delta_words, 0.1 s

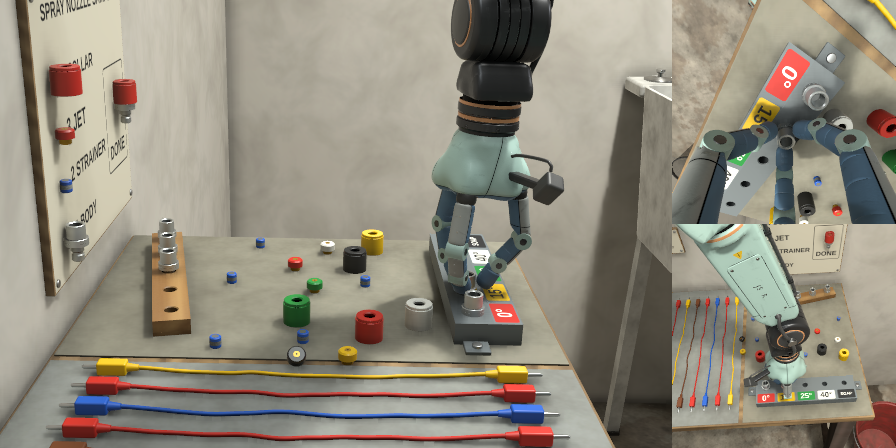R 141 332 806, -5 100 -2, -100 -5 -4, 19, tips 0 -16 147, 16 9 146, -15 9 146. Camera 373, 1 33 94, 100 -2 0

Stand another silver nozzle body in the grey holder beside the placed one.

R right 0 open 9t500494500i503502500m496501500
